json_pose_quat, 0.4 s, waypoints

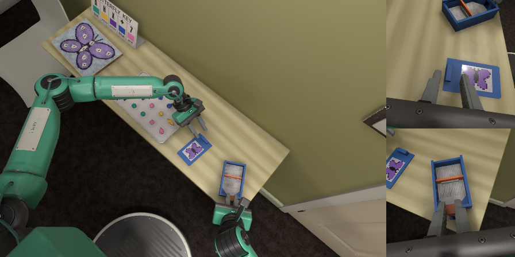R 506 -117 87, 56 32 -76, 49 -87 0, 14. L 627 125 56, -8 -68 -72, -99 12 0, 32. Base. Camera 355 -78 1006, 26 23 -94, 66 -75 0
{"right": {"position": [0.506, -0.117, 0.087], "rotation": [0.088, -0.907, -0.240, -0.334], "gripper": 0.014}, "left": {"position": [0.627, 0.125, 0.056], "rotation": [0.279, 0.617, -0.694, 0.245], "gripper": 0.032}, "base": [0.000, 0.000, 0.000]}

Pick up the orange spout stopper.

{"right": {"position": [0.506, -0.118, 0.082], "rotation": [0.087, -0.908, -0.237, -0.334], "gripper": 0.000}}
